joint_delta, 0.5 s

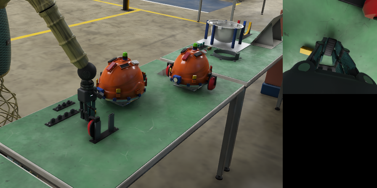R joints 133 23 -3 103 -26 -30 43, 713 -415 44, 0 1 -100, -62 -78 -1, 25. Torso joints 586. Base. Camera 950 -1878 875, 1 90 -43, 100 1 5

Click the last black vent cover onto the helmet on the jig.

R524556638424476319301475 B500500500
